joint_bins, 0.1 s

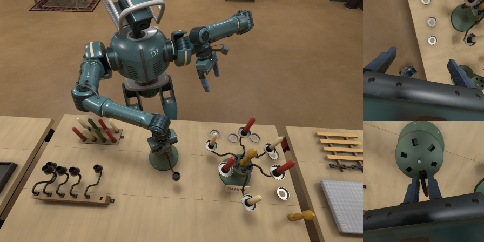R joints 102 5 -101 63 -75 86 -134, 536 5 153, 1 0 -100, -20 98 0, 19. L joints 152 61 -114 132 -72 104 109, 328 287 310, 30 30 -91, 72 -69 1, 110. Torso joints 338. Base. Camera 851 -12 846, -54 16 -83, 27 96 1

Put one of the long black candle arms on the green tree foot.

128 128 128 128 128 128 128 52 128 128 128 128 128 128 128 255 128 128 128 128
